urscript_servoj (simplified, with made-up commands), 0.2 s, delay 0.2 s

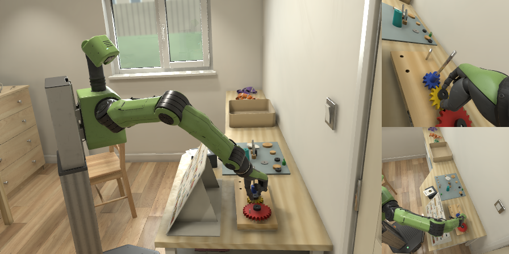R joints -50 119 87 8 115, 514 -480 67, 1 1 -100, 100 10 1, 13, tips 10 28 125, 21 68 126, 6 45 70, -10 42 62. Torso joints 621. Base. Camera -103 -1413 737, 35 88 -32, 92 -39 -6
servoj([-0.8803, 2.0691, 1.5149, 0.1346, 1.9994])
rq_move(219)
set_thumb([0.010, 0.028, 0.125])
set_index([0.021, 0.068, 0.126])
set_middle([0.006, 0.045, 0.070])
set_ring([-0.010, 0.042, 0.062])
set_torso([0.621])
set_base([0.000, 0.000, 0.0000])

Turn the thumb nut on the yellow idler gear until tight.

servoj([-0.8820, 2.0707, 1.5139, 0.1349, 2.0008])
rq_move(230)
set_thumb([-0.003, 0.031, 0.124])
set_index([0.032, 0.064, 0.125])
set_middle([0.006, 0.045, 0.069])
set_base([0.000, 0.000, 0.0002])
